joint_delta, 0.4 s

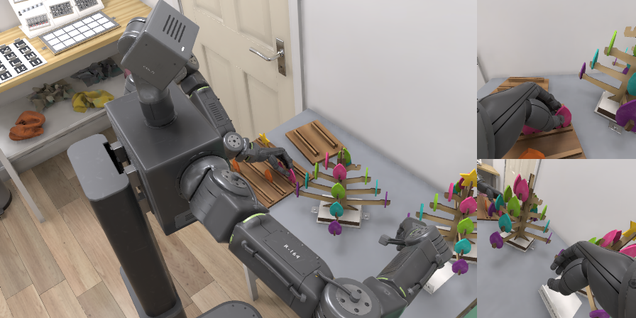R joints 47 82 -68 102 120 -39 -38, 448 -322 142, -10 27 -96, 78 62 10, 14, tips 10 28 104, 18 54 105, 4 54 105, -10 61 102, -23 63 92. L joints 64 53 -124 121 146 52 -16, 407 106 52, 22 -66 -71, -97 -24 -9, 0, tips 12 -35 104, 19 -47 106, 3 -47 106, -11 -61 102, -23 -63 92. Torso joints 843. Base. Camera -123 -820 1139, 27 68 -69, 87 -48 -13

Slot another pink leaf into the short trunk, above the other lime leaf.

R500500500500500500500499t500500500i500500500m500500500l500500500 L569536510582559494446501t502490496i499504499m501506498r500500500l500500500 B500500500
